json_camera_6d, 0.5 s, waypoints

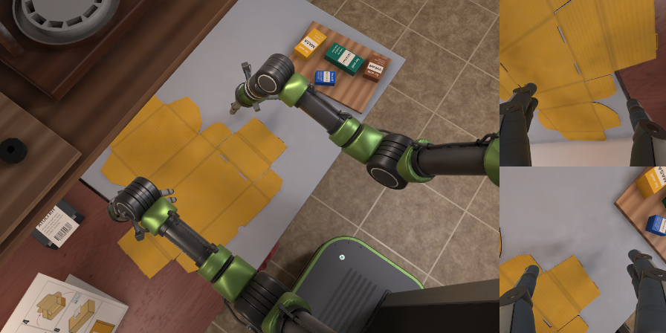R 20 -184 1255, 13 4 99, 94 -32 -11, 126, tips 0 -75 146, 12 74 147, -12 74 147. L -277 102 1159, 12 4 99, -94 32 10, 126, tips 0 75 145, 12 -74 147, -12 -74 147. Base. Camera 1994, 0 -31 -95
{"right": {"position": [0.020, -0.184, 1.255], "rotation": [-0.318, -0.945, 0.077, 0.940, -0.325, -0.106], "gripper": 0.126, "thumb": [0.000, -0.075, 0.146], "index": [0.012, 0.074, 0.147], "middle": [-0.012, 0.074, 0.147]}, "left": {"position": [-0.277, 0.102, 1.159], "rotation": [0.318, 0.945, -0.078, -0.940, 0.325, 0.101], "gripper": 0.126, "thumb": [0.000, 0.075, 0.145], "index": [0.012, -0.074, 0.147], "middle": [-0.012, -0.074, 0.147]}, "base": [0.000, 0.000, 0.000]}

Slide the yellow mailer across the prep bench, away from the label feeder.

{"right": {"position": [0.022, -0.157, 1.308], "rotation": [-0.315, -0.946, 0.080, 0.942, -0.322, -0.099], "gripper": 0.126, "thumb": [0.000, -0.075, 0.146], "index": [0.012, 0.074, 0.147], "middle": [-0.012, 0.074, 0.147]}, "left": {"position": [-0.275, 0.124, 1.215], "rotation": [0.310, 0.947, -0.080, -0.942, 0.318, 0.104], "gripper": 0.126, "thumb": [0.000, 0.075, 0.145], "index": [0.012, -0.074, 0.147], "middle": [-0.012, -0.074, 0.147]}, "base": [0.000, 0.000, 0.000]}
